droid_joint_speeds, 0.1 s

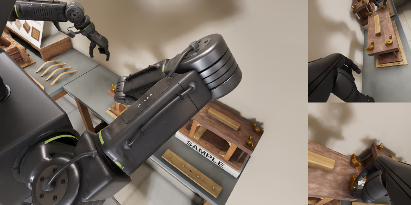R joints 117 14 -131 128 60 -74 142, 432 -65 168, 3 1 -100, 93 -37 3, 10, tips 13 24 104, 13 56 105, 5 38 53, -8 35 47, -18 35 42. L joints 117 74 -121 111 105 -56 -21, 466 298 226, -9 12 -99, -61 78 15, 38, tips 13 -3 105, 13 -71 106, 5 -37 62, -9 -34 55, -18 -33 50. Torso joints 755. Base. Camera 66 -385 761, 51 44 -74, 68 -73 3

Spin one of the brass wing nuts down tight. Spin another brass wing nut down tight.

[0.26, 0.47, -0.07, 0.26, -0.33, 0.57, -0.87, 0.66, 0.000, -0.057, 0.000, 0.000, 0.066, 0.001, 0.000, 0.010, 0.020, 0.000, -0.010, 0.010, 0.000, -0.010, 0.010, -0.22, -0.04, 0.05, 0.13, 0.00, 0.50, 0.01, 0.66, 0.000, -0.082, 0.000, 0.000, 0.081, 0.000, 0.000, -0.001, -0.016, 0.000, 0.000, -0.011, -0.002, 0.000, -0.011, 0.000, 0.000, 0.000, 0.00]
